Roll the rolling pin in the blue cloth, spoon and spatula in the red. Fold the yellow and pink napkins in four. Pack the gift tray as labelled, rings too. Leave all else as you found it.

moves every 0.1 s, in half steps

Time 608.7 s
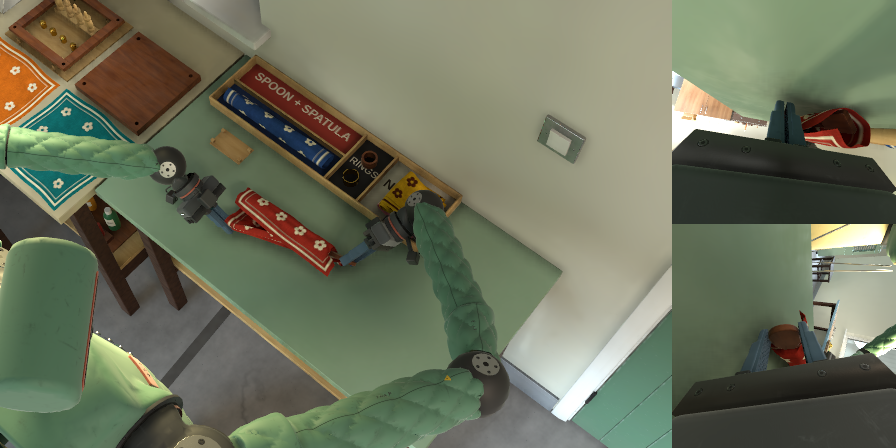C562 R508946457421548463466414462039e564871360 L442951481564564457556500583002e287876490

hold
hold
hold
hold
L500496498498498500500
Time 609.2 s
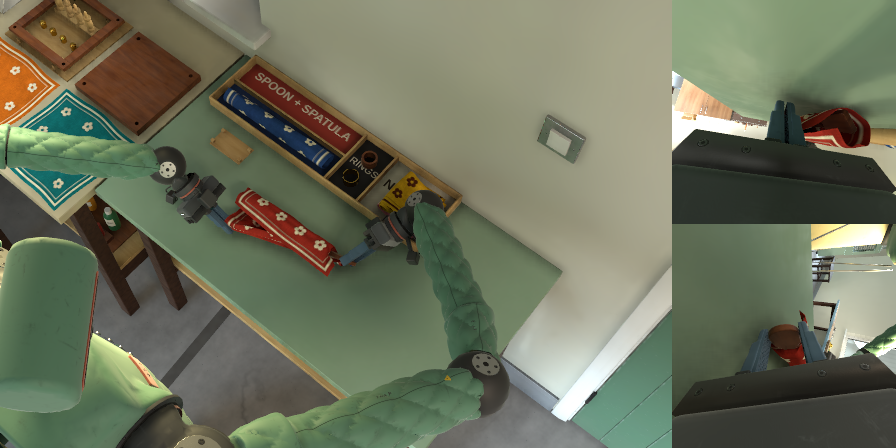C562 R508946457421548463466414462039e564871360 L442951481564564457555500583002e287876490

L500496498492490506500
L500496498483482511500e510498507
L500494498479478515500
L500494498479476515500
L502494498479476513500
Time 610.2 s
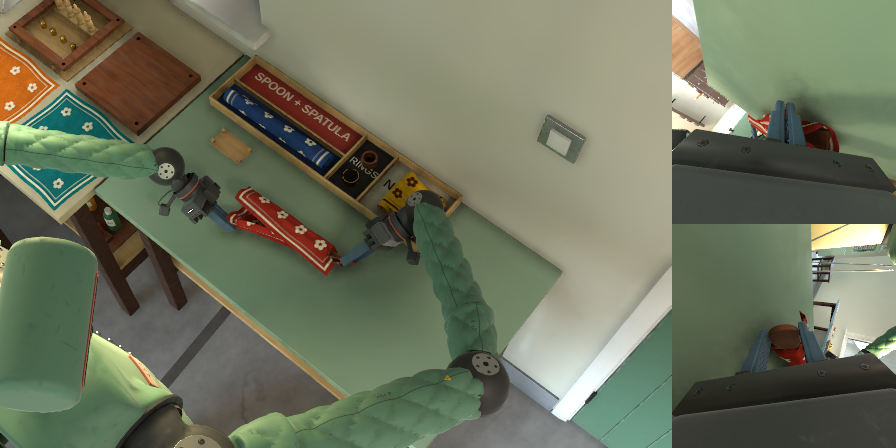C562 R508946457421548463466414462039e564871360 L442950482566564461513542590002e287873492

L502494498479476513500
L500494498479476513500
L500494500477476513500
L502494498477476513500
L502496498479476513500
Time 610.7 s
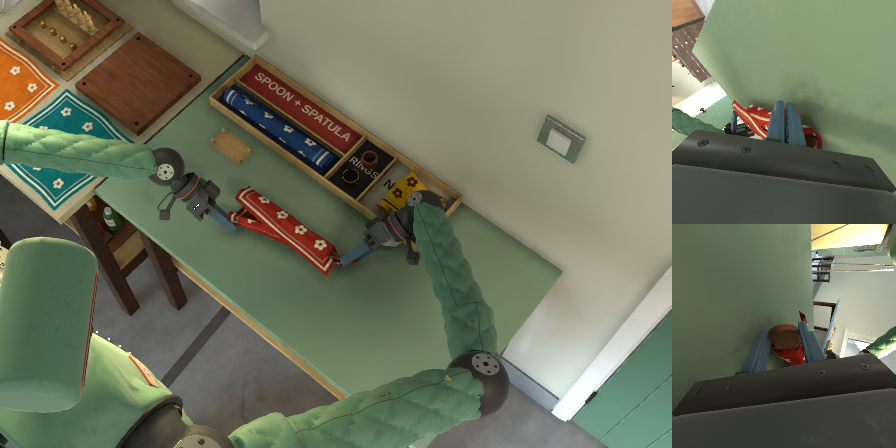C562 R508946457421548463466414462039e564871360 L443949482567564462487560579002e287872492

L500494498479476511500
L500494498479476511500e510498507
L500494498479476513500
L502494500477478513500
L502496498477476511500
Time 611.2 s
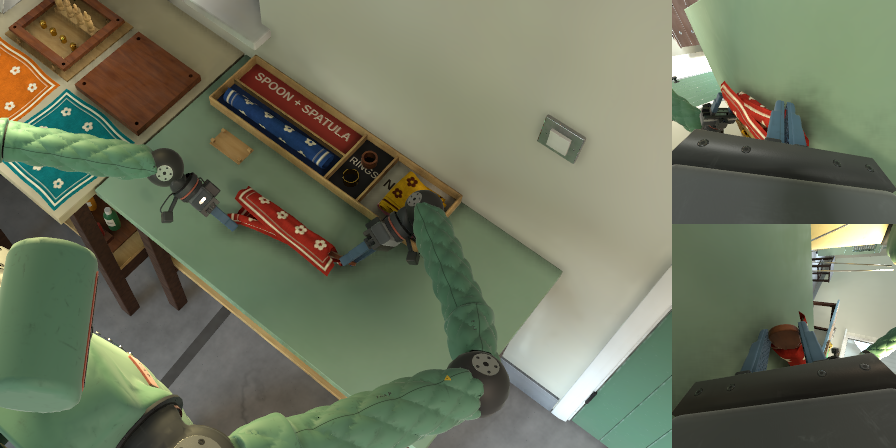C562 R508946457421548463466414462039e564871360 L443949482568564464464572560002e287870493

L500494498479476511500
L500494500479476513500
L500494500477476513500
L500494500477476511500
L500494500477476511500
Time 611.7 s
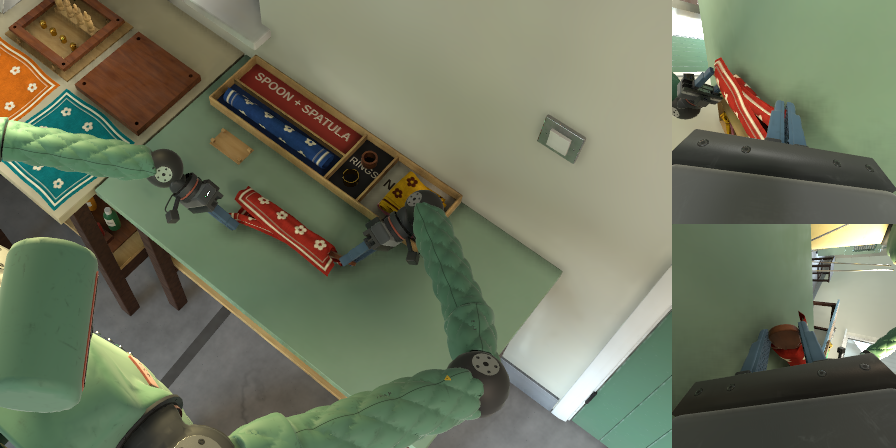C562 R508946457421548463466414462039e564871360 L444948482569564466445577533002e287869493

L500494500477474511500
L500496500479472511500
L498496500477472511500
L498496500477472511500
L498496500477472511500
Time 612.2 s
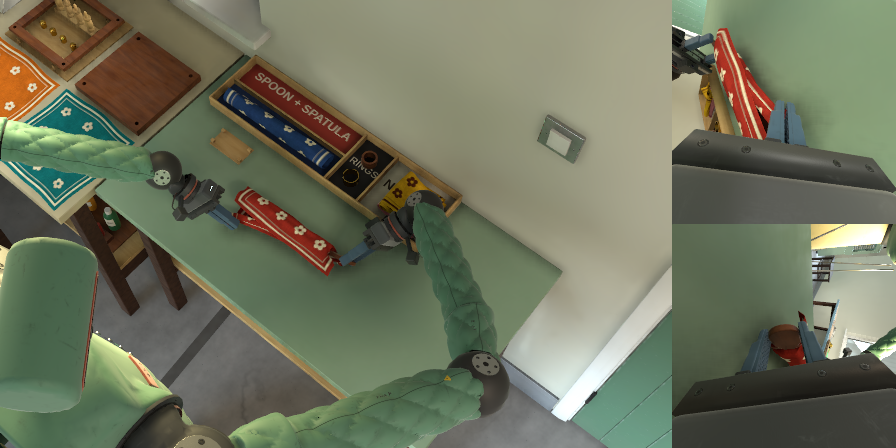C562 R508946457421548463466414462039e564871360 L444948482571564470433575501002e287868493

L498496500477472511500e506496504
L498496500477472511500
L498496502488482505500
L496498500496494502500
hold
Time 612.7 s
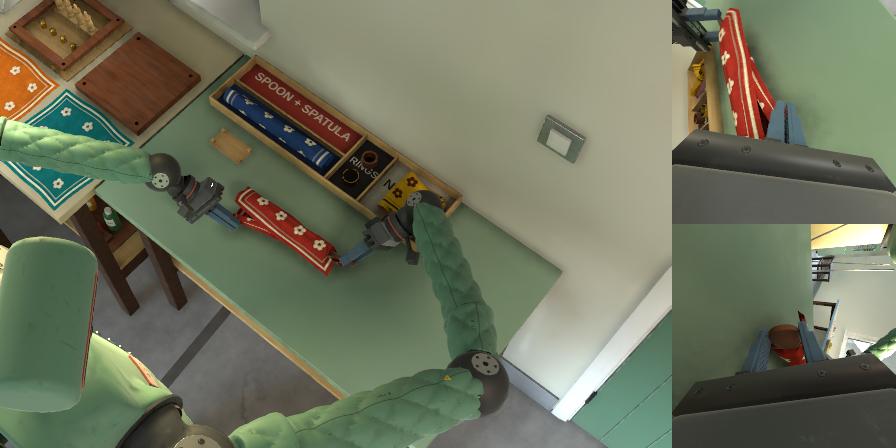C562 R508946458421548463466414462039e564871361 L444948482572563472431570480002e287867494

hold
hold
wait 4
Le510498507
Le513486515
Le515480517
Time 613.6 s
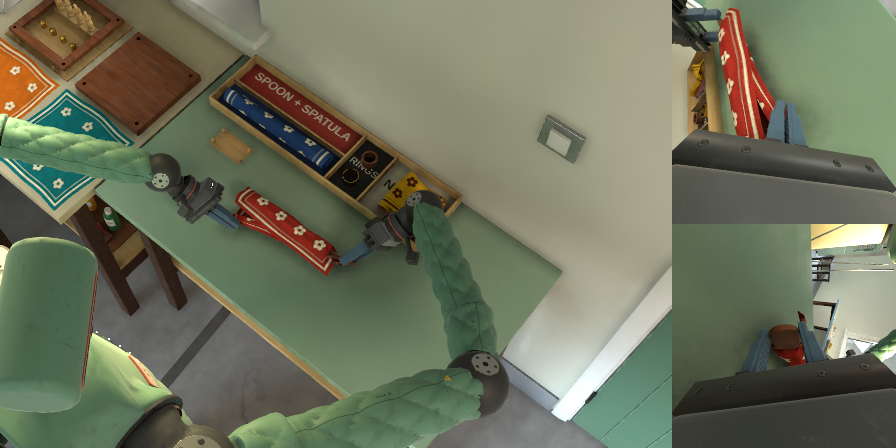C562 R508946458421548463466414462039e564871360 L444948482572563472431570480002e288865495

Le515480517
Le517480517
Le517480517
Le517482515
Le519478517
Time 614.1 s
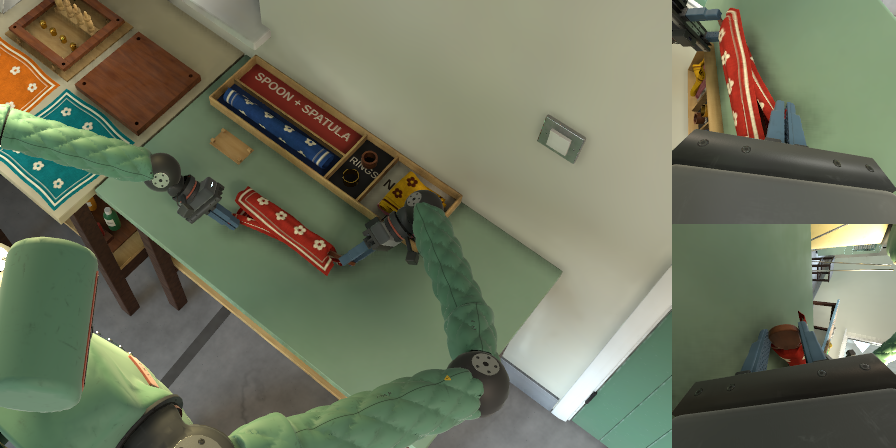C562 R508946458421548463466414462039e564871360 L444948482572563472431570480002e290859499

Le519478517
Le519478517
Le519482515
Le519480515
Le521480515
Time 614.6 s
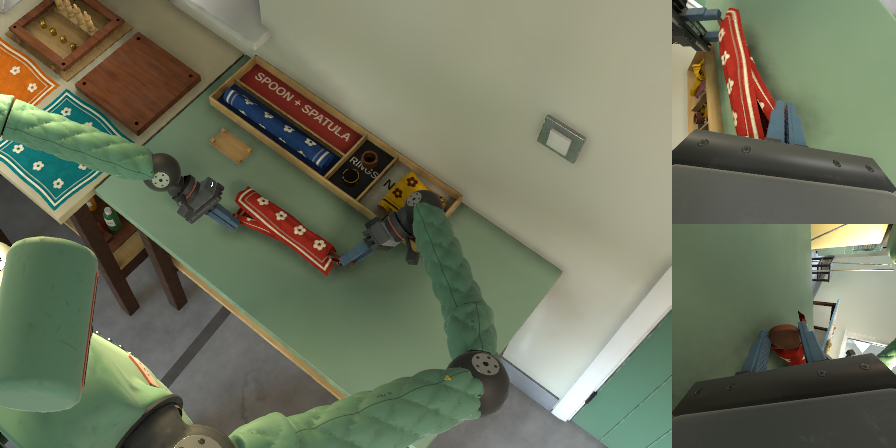C562 R508946458421548463466414462039e564871360 L444948483572563472431570480002e294852503

Le521480515
Le521480515
Le521480515
Le521484513
Le521482513
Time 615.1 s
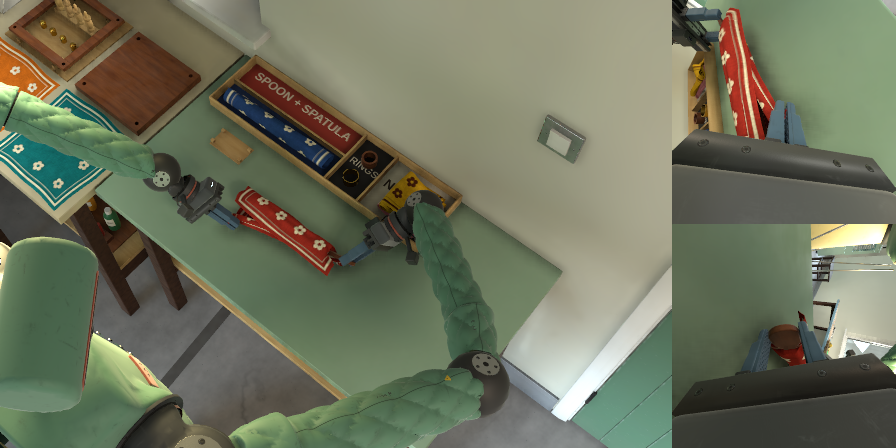C562 R508946458420548463466414462039e564871360 L444948483572563472431570480002e298846506

Le523482513
Le523482513
Le521486511
Le519484511
Le519484511
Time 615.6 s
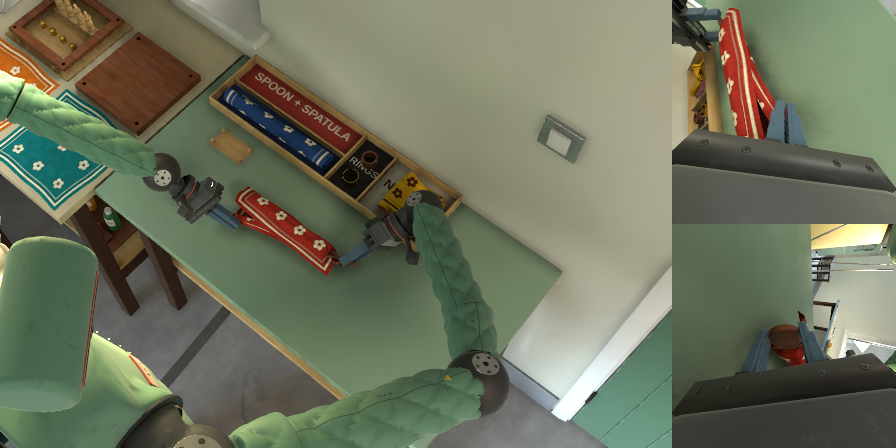C562 R508946458420548463466414462039e564871360 L444948483572563472431570480002e302839509

hold
Le520490509
L496498500500498502500
L498496500492488506500
L498496500481476509500
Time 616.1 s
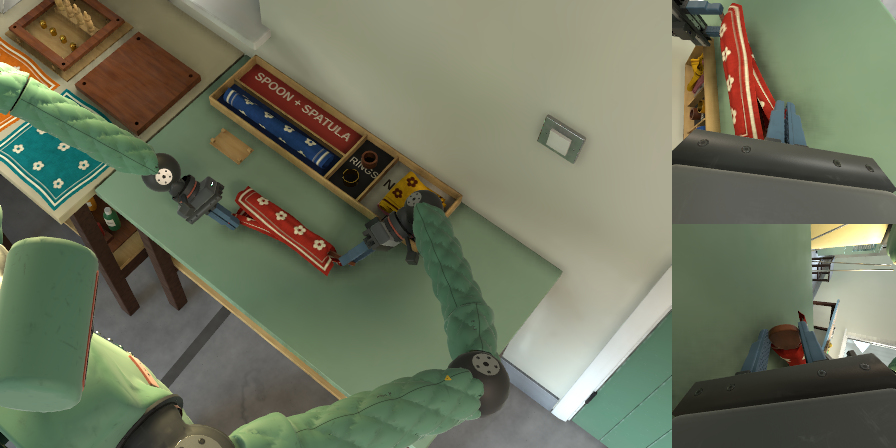C562 R508946458420548463466414462039e564871360 L444948483572563473431567473002e306835511

L498494502477472509500
L498494502475470509500
L496496500475470511500
L496496500477472511500
L496496502477472509500
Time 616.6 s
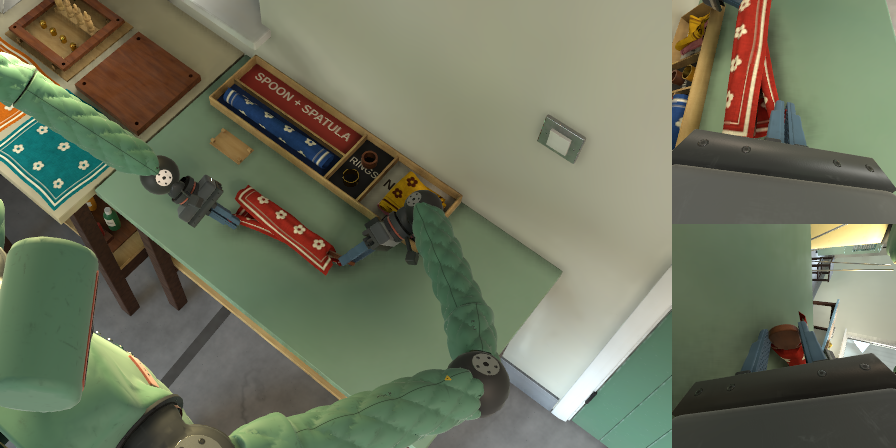C562 R508946458420548463466414462039e564871360 L445947483574564477438551441003e311828514

L496496502475472509500
L496496502475470509500
L496496502475470509500
L496498502475470509500
L496496502478470507500
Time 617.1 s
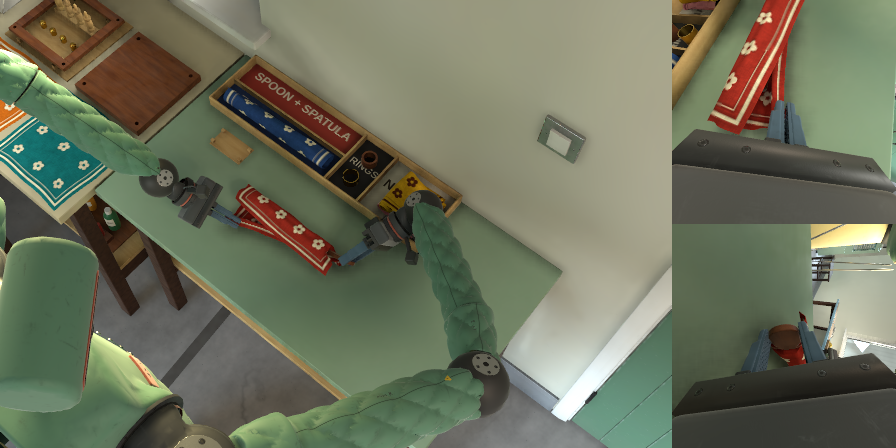C562 R508946458420548463466414462039e564871360 L445947483575563482454530416002e313826514

L494496502478470507500
L494496504476472507500
L494498504473470509500
L494498502475470509500
L494498502478472507500
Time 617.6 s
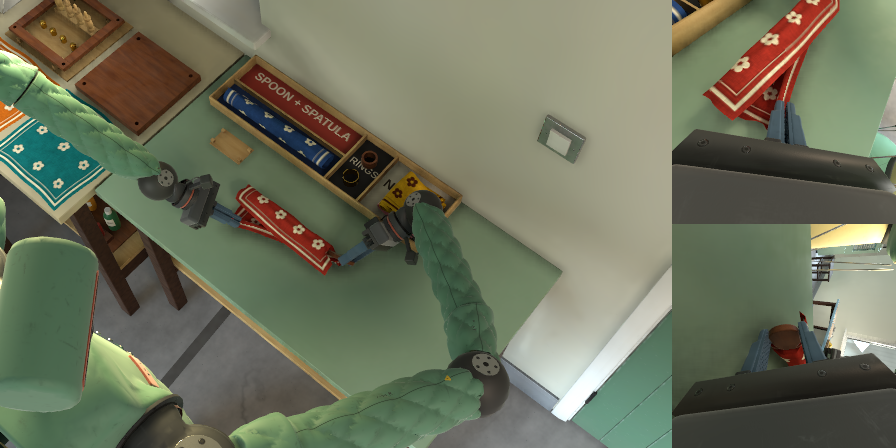C562 R507946458420548463466414461039e564871360 L446947484576563486477506403002e313827514

L494498502478472507500
L494498502476470507500
L494498504478472505500
L494500504478472505500e508504502
Re493500516 L496500502478472505500
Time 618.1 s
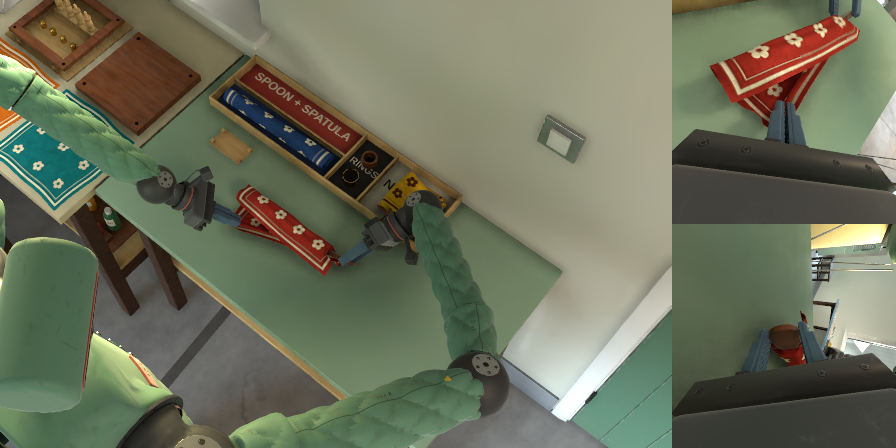C562 R507946458420548463466414461039e564871360 L446947485577563492503483402002e311829514

L498500502478474505500
L496500502478474505500
L496500502478472503500e508506502
L496500500478474503500
L496500500478474503500e512500505
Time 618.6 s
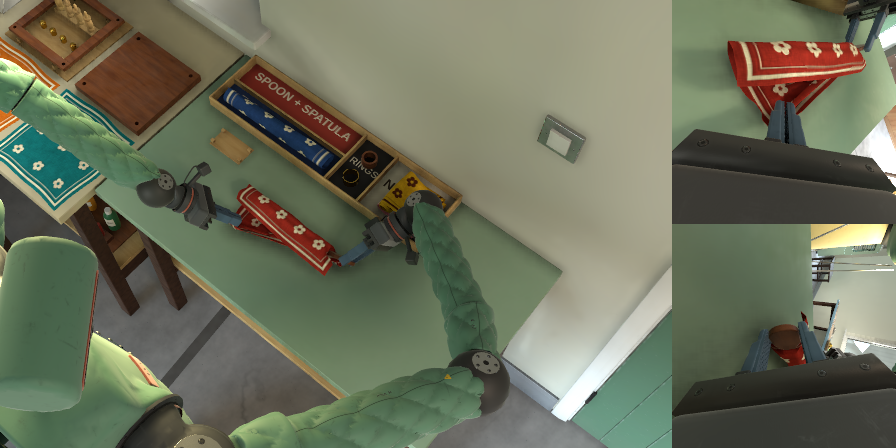C562 R508946457421548463466414461039e564870361 L446947485577563497527462412002e310830513

L498500500478474503500
L498498502478474503500
L498500500478474503500
R504496496 L498498500478474501500e502514500
L498498500478472499500
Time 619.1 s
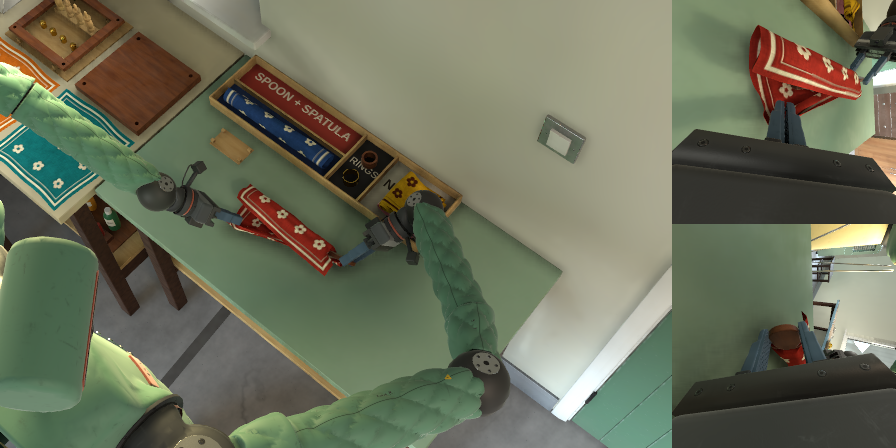C562 R508946457421548463466414461039e564870361 L446948486577564502548445432002e310833513

L500498500478474499500e514504505
L500500500478476501500
L500500500486484501500e516496507
L498498498
hold
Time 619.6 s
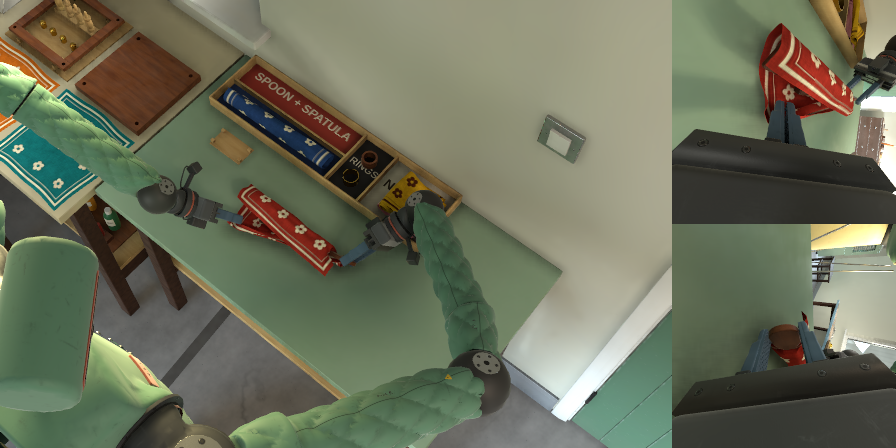C562 R508946457421548463466414462039e564870361 L446948487577564506557436447002e310833513

hold
hold
L502498500496490498500
L504500504492478498500
L504502506490472495500
L504502504490472495500e506532498
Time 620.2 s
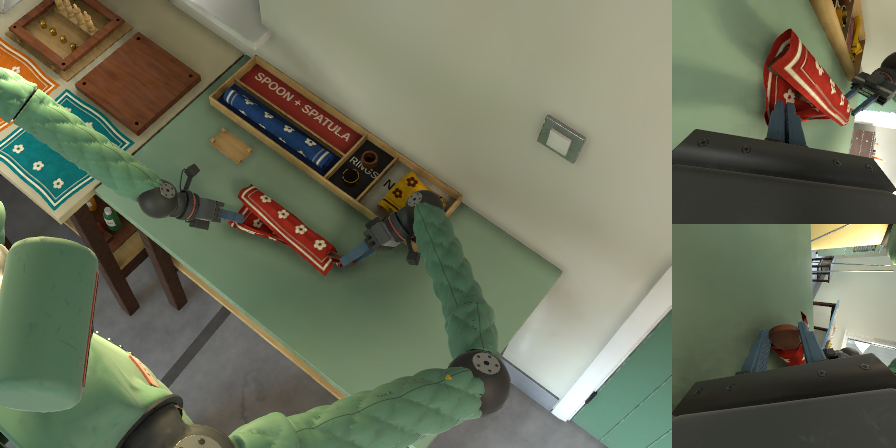C562 R508946457421548463466414462039e564870361 L447949488577563513561433459002e309838512

L504500504490472493500
L506500504490474493500e512526501
L506502504490474493500
L506500506492474494500
L506500506494480496500e524512505
